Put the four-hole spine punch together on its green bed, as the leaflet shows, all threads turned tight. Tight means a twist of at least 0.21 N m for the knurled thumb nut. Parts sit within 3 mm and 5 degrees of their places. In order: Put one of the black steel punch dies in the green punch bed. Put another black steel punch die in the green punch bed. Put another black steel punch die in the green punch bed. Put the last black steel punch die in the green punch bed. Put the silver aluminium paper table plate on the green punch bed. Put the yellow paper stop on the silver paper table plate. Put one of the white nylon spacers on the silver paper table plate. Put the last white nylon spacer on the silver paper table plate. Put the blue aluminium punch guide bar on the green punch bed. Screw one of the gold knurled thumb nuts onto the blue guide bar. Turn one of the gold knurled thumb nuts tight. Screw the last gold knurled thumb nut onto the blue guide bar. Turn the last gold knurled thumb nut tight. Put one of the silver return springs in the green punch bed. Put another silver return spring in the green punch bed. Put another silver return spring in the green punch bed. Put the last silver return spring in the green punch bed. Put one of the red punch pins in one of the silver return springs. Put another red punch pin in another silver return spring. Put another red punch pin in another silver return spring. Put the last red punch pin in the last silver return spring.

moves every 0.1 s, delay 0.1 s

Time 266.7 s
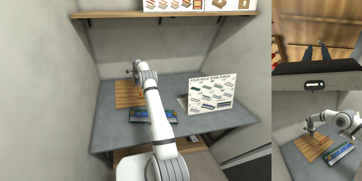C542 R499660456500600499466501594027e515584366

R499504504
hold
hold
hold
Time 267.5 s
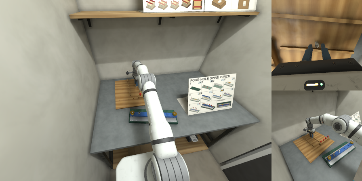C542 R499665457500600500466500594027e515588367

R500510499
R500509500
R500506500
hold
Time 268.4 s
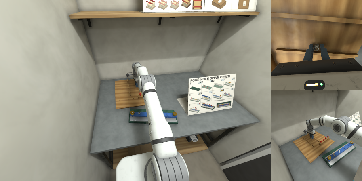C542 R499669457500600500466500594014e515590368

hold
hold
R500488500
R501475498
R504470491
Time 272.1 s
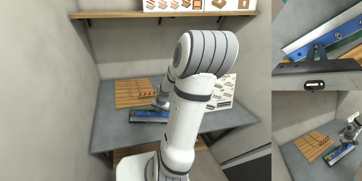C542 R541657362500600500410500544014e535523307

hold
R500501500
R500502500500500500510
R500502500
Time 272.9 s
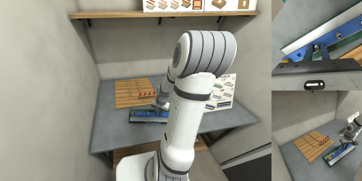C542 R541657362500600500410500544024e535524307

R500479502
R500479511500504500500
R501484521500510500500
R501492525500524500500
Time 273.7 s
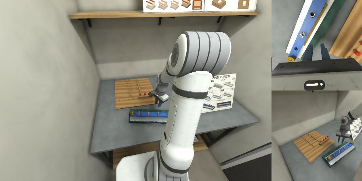C542 R541649380500600500458500591024e535526313

R501502541500544500500
R502502541501544500500
R502502541501545500500
R501502541501545500500
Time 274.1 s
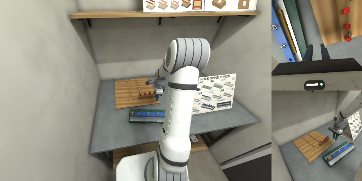C542 R542650398500600500523500597024e535533326

R501503541500544500500
R502503541500544500500
R502502540501544500500
R501502534501544500500
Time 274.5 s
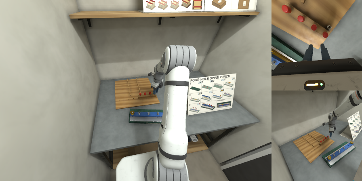C542 R542651416500600500578500562024e536542338

R500504527500542499500
R501509525500531499500
R501514524501518500500
R500519516501508500500
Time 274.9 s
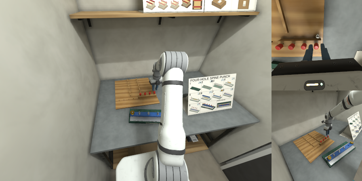C542 R542655427500600500598500520024e536550347

R500520506
R500513501
R500505500
R500501500
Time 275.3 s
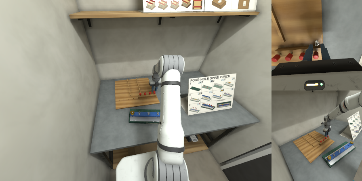C542 R542661429500600500598500518024e536554350

hold
hold
hold
R500508499
R500517499
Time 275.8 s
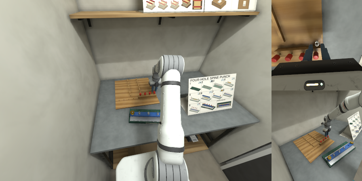C542 R542662429500600500598500518024e536554350

R500520499
R500517500
R500510500
hold
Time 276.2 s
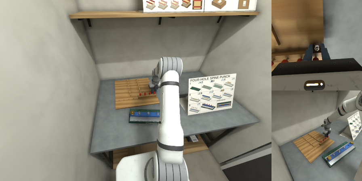C542 R542669429500600500598500519024e537557352

hold
R500499499500500500487
hold
R500500500
hold
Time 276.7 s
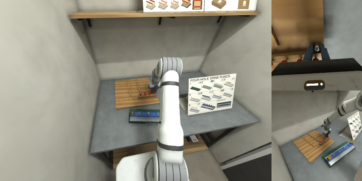C542 R542669429500600500598500519014e537557353

hold
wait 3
R500487500
R500473500
R500463499
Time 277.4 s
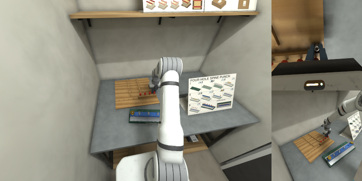C542 R542666429500600500598500519014e536555350

R501462497500499500500
R503470489500493500500
R505480480500485500500
R507489473500472500500
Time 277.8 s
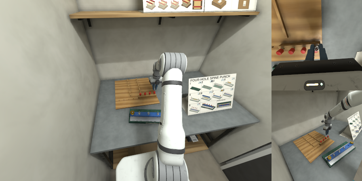C542 R543652425500600501597500526014e537546343

R508494469499461500500
R509498463499456500500
R509499460500455501500
R510499458500454501500
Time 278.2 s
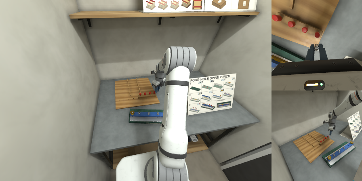C542 R547650411500600500567499575014e538538333

R510499457499454500500
R510500457499454499500
R510499458500454500500
R510499458500454500500
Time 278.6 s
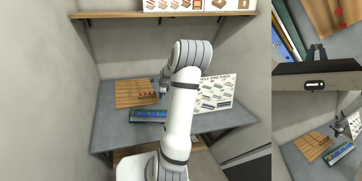C542 R551649393500600500504500600014e539530320

R510500458499454500500
R509500459499454500500
R509500463499455500500
R507500471500457500500
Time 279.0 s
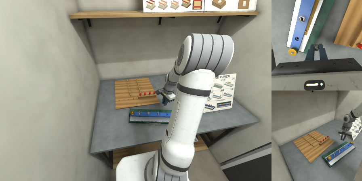C542 R556649375500600500439500580014e540525309

R505501478500461500500
R505505479499476500500
R505508478499491500500
R503506486
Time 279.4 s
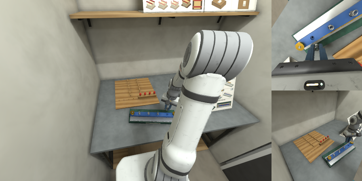C542 R558651364500600500411500545014e541523304

R501503495
hold
hold
hold
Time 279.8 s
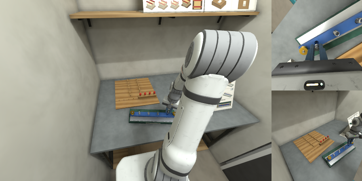C542 R559652362500600500410500544014e541523304

R499504498501500499490
R498509496
R499511497501500500500
R500510500
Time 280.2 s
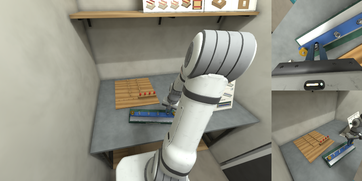C542 R558655361501600501410500544013e541524306

R500506500
hold
hold
hold
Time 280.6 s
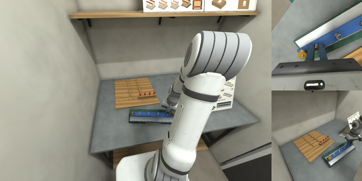C542 R558657361500600501410500544013e541524307

R500501500
R500502500500500500510
R500502500
hold
hold
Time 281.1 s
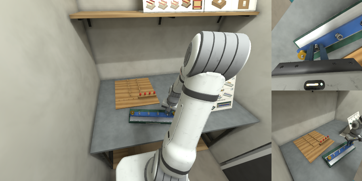C542 R558658361500600501410500544024e542524307

R500498500
R500489500
R499479503
R496477514
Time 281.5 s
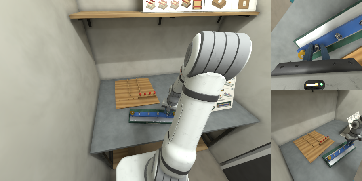C542 R558655361500600501410500544023e540523304

R493482528500499500506
R490491542499498500500
R487497552499497500500
R486500557500497500500
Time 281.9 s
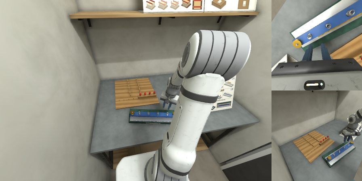C542 R555648375501600500409500543029e539526312

R485501558500497500500
R485501558500497500500
R486502558501497501500
R487502556501497501500
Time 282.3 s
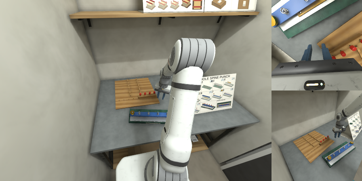C542 R548648400501600500408501538029e538535329

R487502551500497500500
R490506540500498500500
R493509527
R497507513
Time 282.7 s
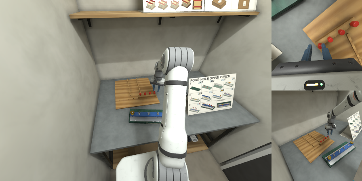C542 R543650420500600499406501535029e536545341

hold
hold
hold
hold
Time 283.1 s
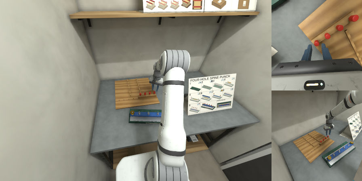C542 R542652422500600500406500535029e536546342

R500509500
R500518499
R500521500
R500517500
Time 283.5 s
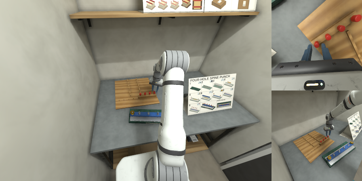C542 R542657422500600500406500535029e536548344

R500509500
hold
hold
R500500500501500500479
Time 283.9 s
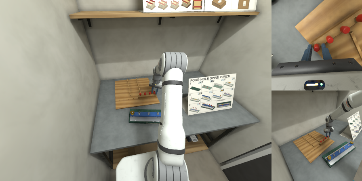C542 R542660422500600500406500535029e536549346

R501500500
R501499499500500500500
hold
R500500500
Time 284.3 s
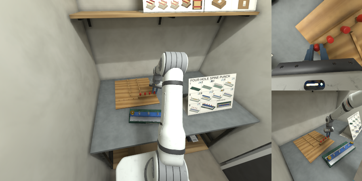C542 R542660422500600500406500535017e536549345

hold
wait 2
R500487500
R500473500
R499465497
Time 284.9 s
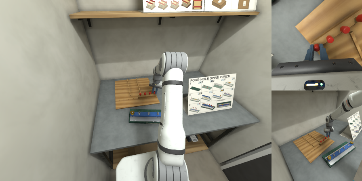C542 R542657422500600500406500535017e536546343

R499465492
R500471476
R500479458
R500487445
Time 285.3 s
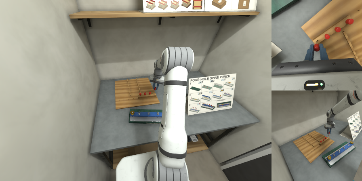C542 R542643414500600501406500535017e536537331

R499491438
R499493436
R499493436
R500494438
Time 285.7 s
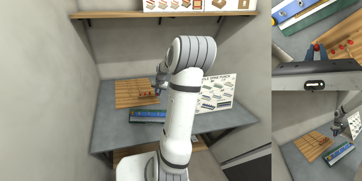C542 R542639388500600501406500535017e535525310

R500496443
R499501455
R499505469
R500505485
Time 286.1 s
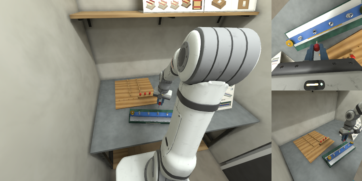C542 R542639366500600501406500535017e533520295

R501503495
hold
hold
hold
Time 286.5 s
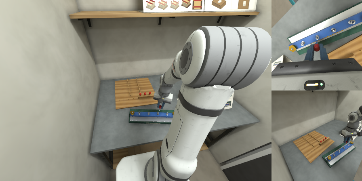C542 R542640364500600500406500535017e533520294

R497502496
R495505493499500499500
R496511494
R498517498
R500518500
